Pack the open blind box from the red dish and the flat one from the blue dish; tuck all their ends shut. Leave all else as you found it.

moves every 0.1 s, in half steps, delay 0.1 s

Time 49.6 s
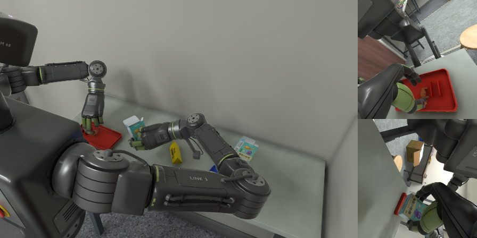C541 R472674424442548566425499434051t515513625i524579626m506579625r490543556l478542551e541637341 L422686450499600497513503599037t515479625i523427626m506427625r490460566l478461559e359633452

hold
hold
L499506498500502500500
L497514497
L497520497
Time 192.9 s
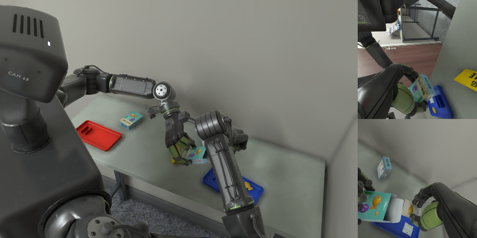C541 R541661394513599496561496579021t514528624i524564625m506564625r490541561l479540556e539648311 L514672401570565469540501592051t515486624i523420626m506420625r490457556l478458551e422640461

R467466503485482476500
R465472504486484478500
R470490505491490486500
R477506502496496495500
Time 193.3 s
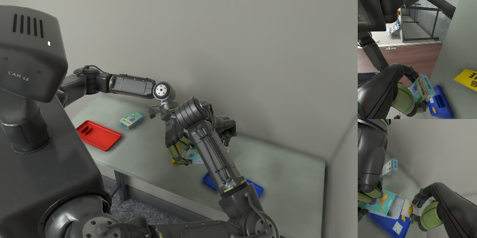C541 R535653395532594487549495587021t514528624i524564625m506564625r490541561l479540556e540641319 L514672401570565469540501592051t515486624i524420625m506420625r490457556l478458551e422640461

R487510500
hold
hold
hold
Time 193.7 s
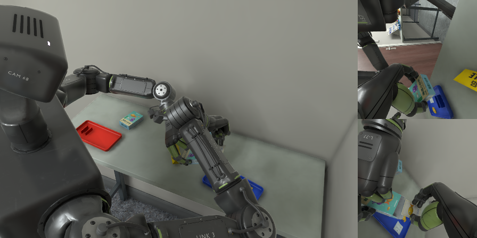C541 R532655396534593486547496588021t514528624i524564625m506564625r490541561l479540556e540641321 L514672401570565469540501592051t515486624i524420625m506420625r490457556l478458551e422640461

hold
hold
R501498496
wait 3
R501512496502500499500
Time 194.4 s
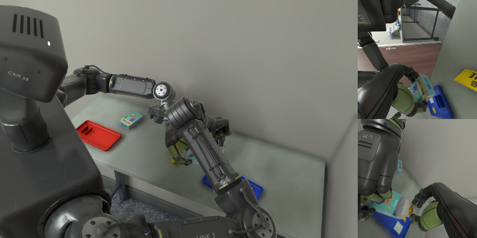C541 R532655395534593486547496588021t514528624i524564625m506564625r490541561l479540556e540641321 L514672401570565469540501592051t515486624i524420625m506420625r490457556l478458551e422640461

R502524495504500499500
R501524496
R495518498
R490512502
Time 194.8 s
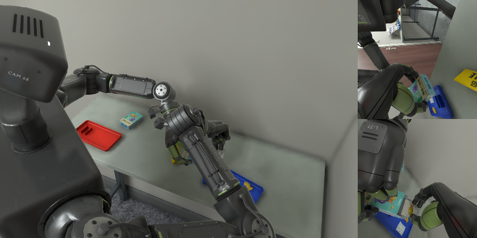C541 R532659395534593487547494588021t514528624i524564625m506564625r490541561l479540556e539644319 L514672401570565469540501592051t515486624i524420625m506420625r490457556l478458551e422640461

R486506503
R486504503
R486504503r499500499l500500499
Rt501501500i500499500m500501500r499500500l500500501
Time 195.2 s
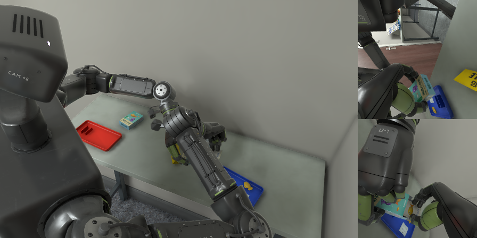C541 R529661396535593487547494588021t514528624i524564625m506564625r490541561l479540556e538645320 L514672401570565469540501592051t515486624i524420625m506420625r490457556l478458551e422640461

Rt501498500i500503500m500504500r500500502l500500502
Rt501496501i500505500m500506501r500498503
Ri500505500r500499503l500500502
Rt500497500r500500502l500500502
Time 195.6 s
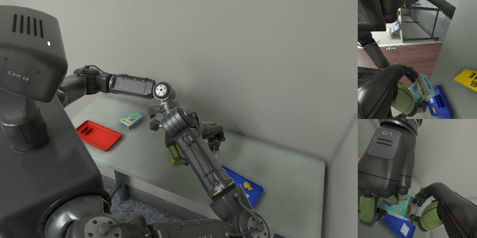C541 R529662396534593487547494588027t515526624i524567626m506568625r490540564l478540557e538646320 L514672401570565469540501592051t515486624i524420625m506420625r490457556l478458551e422640461

hold
Rr500501502
Rr500500501l501499501
hold
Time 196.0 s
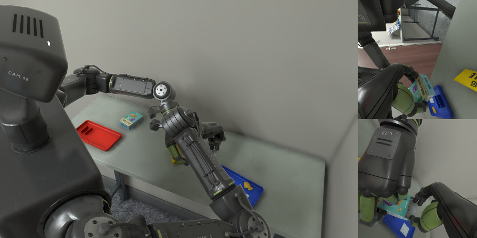C541 R529662396534593487547495588031t515524624i524569626m506570626r490540566l478540559e538646320 L514672401570565469540501592051t515486624i524420625m507420625r490457556l478458551e422640461

hold
Lt502483498m499509499
R497496499 L497498499499502498500
R496490499 L496496501498504494500
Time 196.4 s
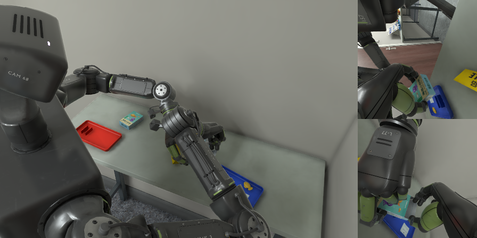C541 R529662396534593487547495588031t515524624i524569626m506570626r490540566l479539560e538646320 L514672401570565469540501592051t515486624i524420625m506420625r490457556l478458551e422640461

R496478499 L495494504494508489500
R497466497 L494492506492512484500
R508462493501498502500t500495500i500505500m500505500 L493490509491516480500
R528470483499492503500 L493490509490516478500
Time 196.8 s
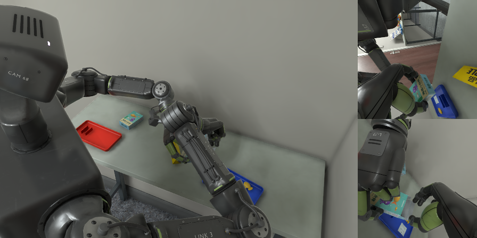C541 R528656397534593488547494588031t515524624i524569626m506570626r490540566l479539560e538644322 L513671403573556461547501588051t516486624i524420625m506420625r490457556l478458551e419642460

R540484475498482505500e522486449 L496492506491514482500
R537498474499472509500i500502500 L496494501493510488500
R530508476499466509500 L497494499t500483498m500509498
R526514478497466510500 L497498499499502498500
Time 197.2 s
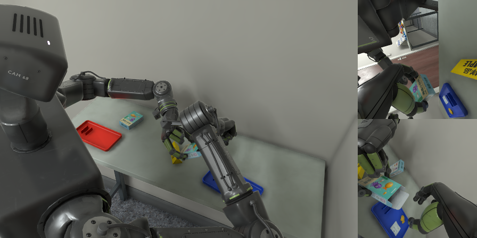C541 R536654392532595491533498595041t515519624i524575626m506575626r490540566l479539560e542641313 L512669404575544451554500584051t516486624i524420625m506420625r490457556l478458551e418645459

R525516480497466510500
R524518483498466511500 L499498498
R523522481498466511500
R523522481497466510500
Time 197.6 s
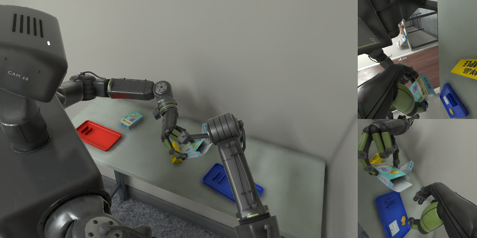C541 R541659389526597497507502600041t515519624i524575626m506575626r490540566l479539560e543643301 L512669404575544451555500584051t516486624i524420625m506420625r490457556l478458551e418646459

R521522482499466509500
R519524482499464509500
R518524485497464510500
R518526485497466510500
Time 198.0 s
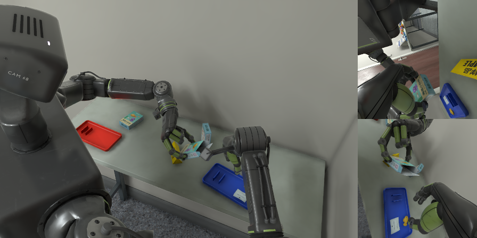C541 R546664385519598501480503598041t515519624i524575626m506575626r490540566l479539560e543644293 L512669404575544451555500584051t516486624i524420625m506420625r490457556l478458551e418645459

R518526485497466510500
R516526486497466510500
R514526486497466510500
R515528488497464510500
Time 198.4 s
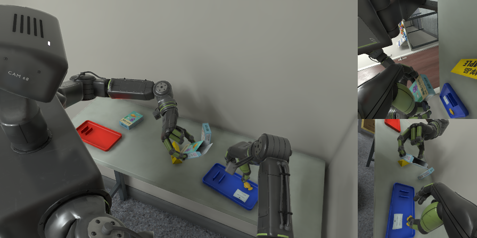C541 R550670382511599503455502589041t515519624i524575626m506575626r490540566l479539560e543645291 L512669404575544451555500584051t516486624i524420625m506420625r490457556l478458551e418645459

R513530489497464510500 Lt499483498
R511530490497466510500
R511530490497466510500
R510530492496466508500
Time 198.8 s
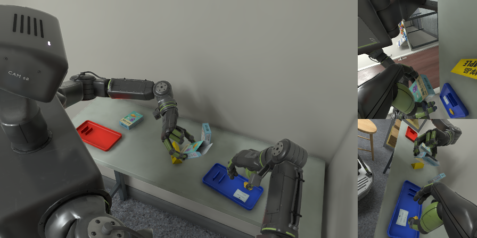C541 R552678380503600503433500574041t515519624i524575626m506575626r490540566l479539560e542646296 L512669404575544451555500584051t514486624i524420625m506420625r490457556l478458551e418645459

R506528494498472507500
R502526495499482504500
R501520496
hold
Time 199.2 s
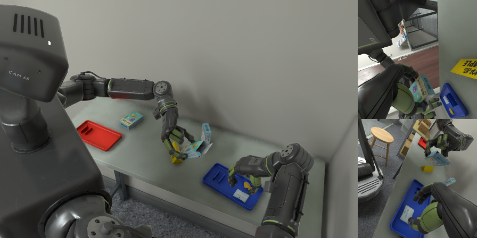C541 R554684379498600502421497561041t515519624i524575626m506575626r490540566l479539560e542646302 L512669404575544451555500584051t514486624i524420625m506420625r490457556l478458551e418645459

R499500498
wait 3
Lt502483498
R498496501
hold
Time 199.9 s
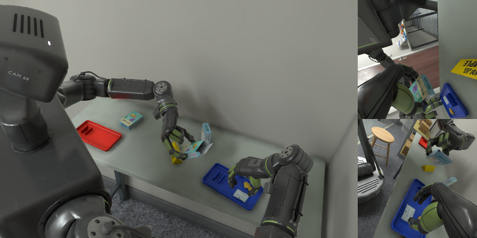C541 R554685379498600502421497561041t515519624i524575626m506575626r490540566l479539560e542646302 L512669404575544451555500584051t514486624i524420625m506420625r490457556l478458551e417645459

hold
hold
R503512497500498500500
R506524494
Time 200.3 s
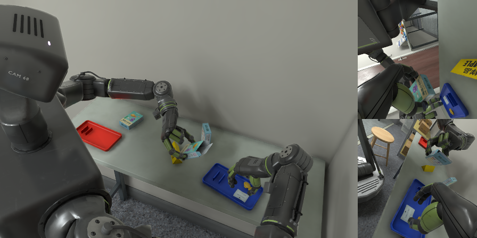C541 R554685379498600502421497561041t515519624i524575626m506575626r490540566l479539560e542646302 L512669404575544451555500584051t515486624i524420625m506420625r490457556l478458551e418645459

R504528494
R501524497
R497518499
R497510499
